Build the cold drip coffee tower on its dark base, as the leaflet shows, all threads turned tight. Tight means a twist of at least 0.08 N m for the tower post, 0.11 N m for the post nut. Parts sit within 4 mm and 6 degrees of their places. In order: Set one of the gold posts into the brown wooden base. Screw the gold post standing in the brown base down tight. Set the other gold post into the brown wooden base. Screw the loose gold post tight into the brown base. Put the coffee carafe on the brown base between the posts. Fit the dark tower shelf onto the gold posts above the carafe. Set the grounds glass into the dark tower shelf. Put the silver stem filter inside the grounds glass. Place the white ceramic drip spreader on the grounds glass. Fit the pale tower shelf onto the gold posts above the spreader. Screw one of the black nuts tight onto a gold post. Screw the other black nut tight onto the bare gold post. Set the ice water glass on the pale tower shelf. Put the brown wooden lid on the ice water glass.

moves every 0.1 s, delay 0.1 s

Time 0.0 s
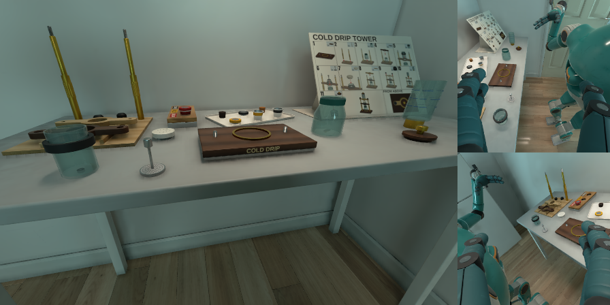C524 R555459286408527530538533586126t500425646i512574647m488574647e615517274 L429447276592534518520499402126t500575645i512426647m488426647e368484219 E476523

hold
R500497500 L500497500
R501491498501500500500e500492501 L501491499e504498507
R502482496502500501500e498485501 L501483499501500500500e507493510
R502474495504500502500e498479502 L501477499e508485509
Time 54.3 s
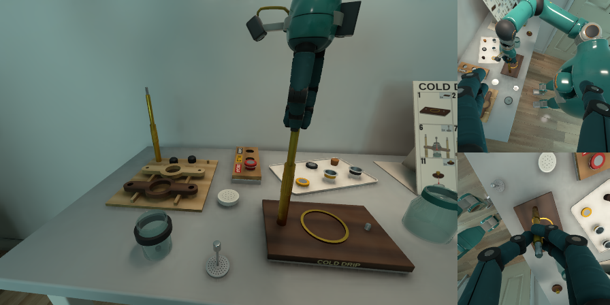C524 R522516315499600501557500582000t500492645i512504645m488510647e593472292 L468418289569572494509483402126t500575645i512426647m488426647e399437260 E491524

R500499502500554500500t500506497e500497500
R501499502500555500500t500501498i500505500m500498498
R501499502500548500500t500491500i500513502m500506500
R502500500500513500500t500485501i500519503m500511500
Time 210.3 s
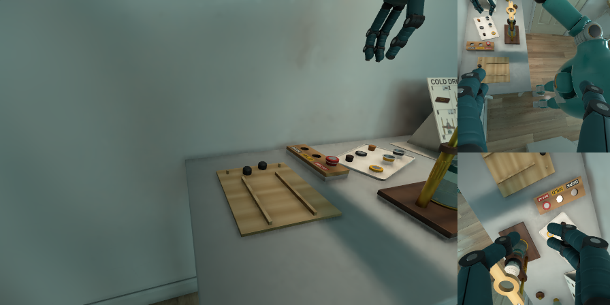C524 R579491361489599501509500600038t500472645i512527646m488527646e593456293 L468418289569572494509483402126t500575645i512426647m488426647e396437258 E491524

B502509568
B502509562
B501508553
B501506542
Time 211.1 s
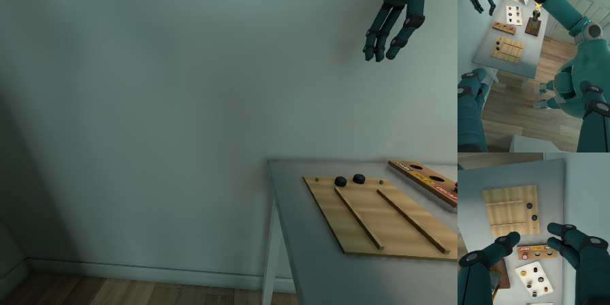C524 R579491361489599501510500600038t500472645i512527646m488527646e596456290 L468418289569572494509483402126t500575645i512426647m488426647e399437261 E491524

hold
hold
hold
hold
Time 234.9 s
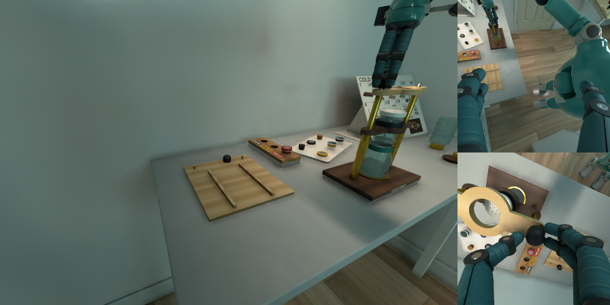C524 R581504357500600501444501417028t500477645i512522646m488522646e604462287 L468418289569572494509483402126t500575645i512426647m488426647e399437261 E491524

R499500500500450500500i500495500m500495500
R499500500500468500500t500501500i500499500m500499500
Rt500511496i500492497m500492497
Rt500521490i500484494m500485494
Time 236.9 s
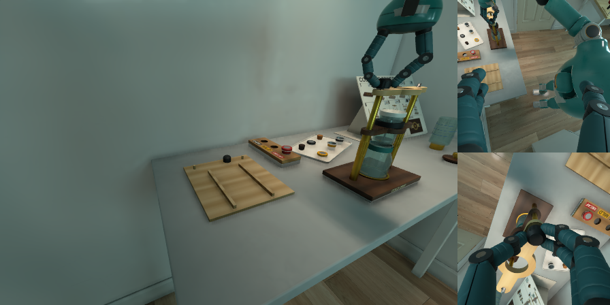C524 R581504356500600501431499572016t500485644i512517646m488516646e605463286 L468418289569572494509483402126t500575645i512426647m488426647e399437261 E491524

R499499499500554500500t500516493e500498500
R499499499500554500500
R499499499500554500500t500514494i500487495m500488496
R499499500500554500500t500515493i500486494m500488495
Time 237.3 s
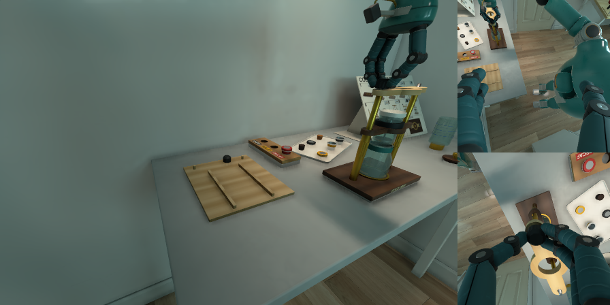C524 R581505356500600501505499600016t500484644i512517646m488516646e605463286 L468418289569572494509483402126t500575645i512426647m488426647e399437260 E491524

R499499500500554500500t500510496i500490496m500492497
R499499500500555500500e500498500
R499499500500555500500
R500499500500554500500t500511495i500489496m500491497
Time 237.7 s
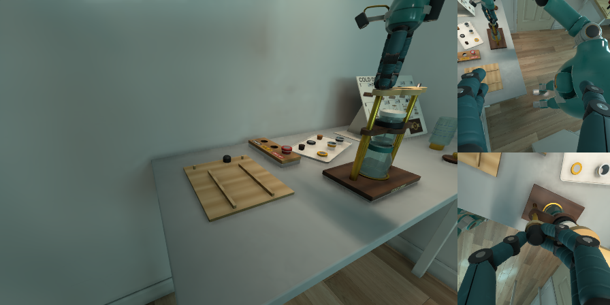C524 R580505356500600501577500564016t500484644i512517646m488516646e604463286 L468418289569572494509483402126t500575645i512426647m488426647e399437261 E491524

R500499501500554500500
R500499501500555500500t500512495
R500499501500555500500t500514494i500488495m500490496
R500499501500554500500t500512495i500491496m500492497e499498500
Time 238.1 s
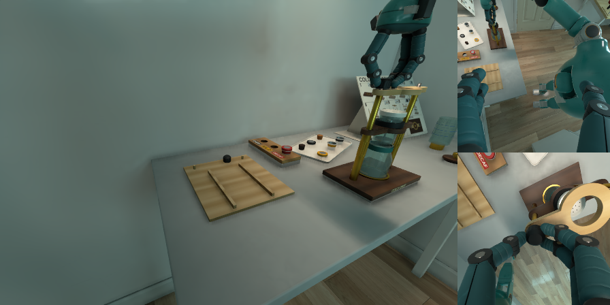C524 R580504357499600501599501488016t500483644i512517646m488516646e604465287 L468418289569572494509483402126t500575645i512426647m488426647e399437261 E491524

R500499501500554499500t500504499i500497499m500497499
R501499501500547499500t500499500i500501500m500501500
R500499500500509500500t500498500i500502500m500502500
R500499499500468500500t500497500i500503500m500503500
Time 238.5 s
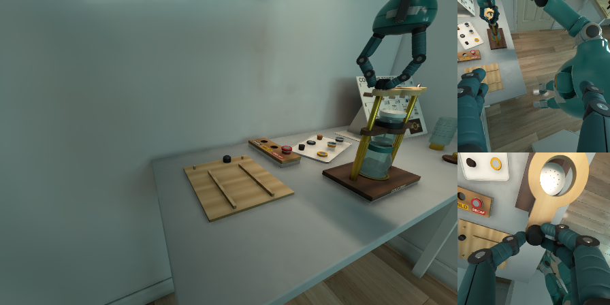C524 R580505357500600501569501428020t500481645i512518646m488517646e603465287 L468418289569572494509483402126t500575645i512426647m488426647e399437260 E491524

R500500498500450500500
R500500499500446500500i500501500
R500500499500446500500m500501500e502496499
R500500499500446500500t500499500i500501500m500502500
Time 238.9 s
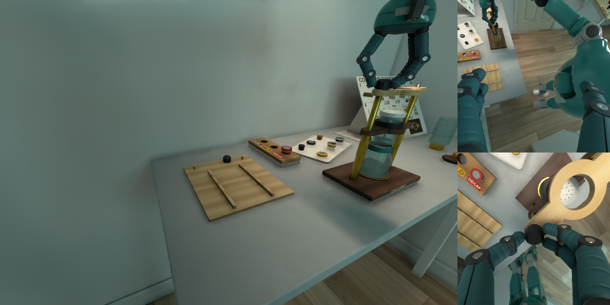C524 R580504357500600501600500493024t500479645i512520646m488519646e604464287 L468418289569572494509483402126t500575645i512426647m488426647e399437261 E491524

R500500499500446500500
R501500498500446500500t500498500
R502500499500445500500
R502500499500446501500m500501500
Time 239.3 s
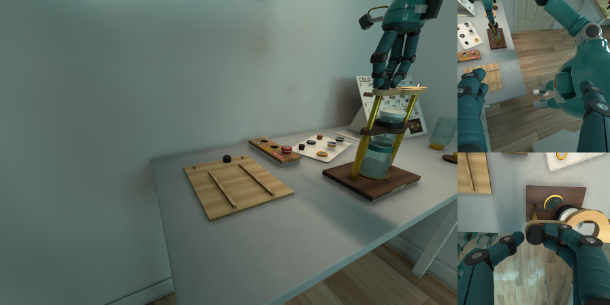C524 R580504356500600501573499568027t500478645i512521646m488521646e605464286 L468418289569572494509483402126t500575645i512426647m488426647e399437261 E491524

R501500500500446501500
R501499500500446500500e501496499
R501499500500446500500
R501499500500446500500
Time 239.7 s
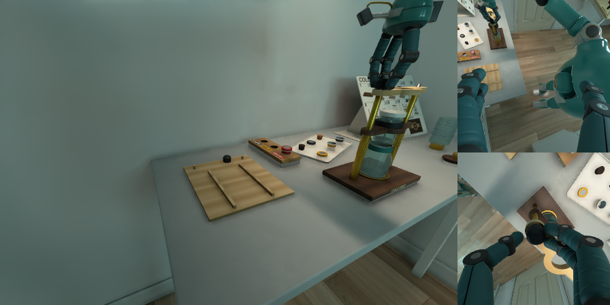C524 R581504356499600501511499599028t500477645i512522646m488522646e605463286 L468418289569572494509483402126t500575645i512426647m488426647e399437261 E491524

R501500501500446500500
R501501501500445500500m500500501
R500501501500445500500
R500500501500446500500e499496500
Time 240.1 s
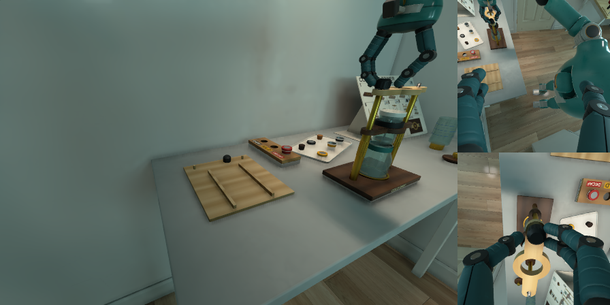C524 R581504356500600501435499576028t500477645i512522646m488522646e605463286 L468418289569572494509483402126t500575645i512426647m488426647e399437261 E491524

R500499502500446500500
R501499502501446500500
R500501501501446500500
R500500501500446500500
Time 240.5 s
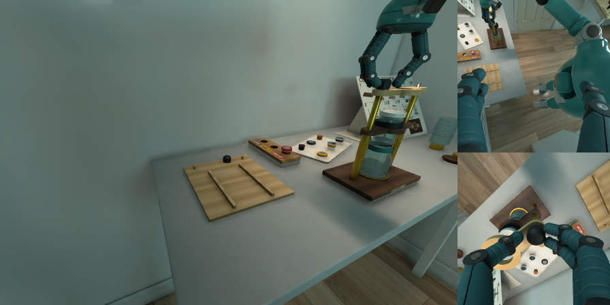C524 R581505357500600501400500495028t500477645i512522646m488522647e604463286 L468418289569572494509483402126t500575645i512426647m488426647e399437261 E491524

R499499501500445500500
R498499501500446500500
R499500501500446500500e499497500
R499500501500446500500t500503501i500497501m500495500
